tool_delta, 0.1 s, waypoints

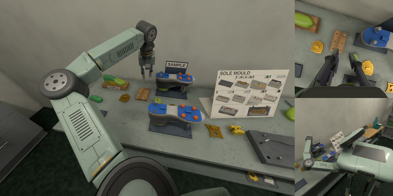R -3 333 544, 1 97 24, 100 -3 7, 30. Base. Head -12 45. Camera 1351, 0 71 71, 100 0 0

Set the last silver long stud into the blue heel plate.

R528502517501494494500 B500500500 E499500
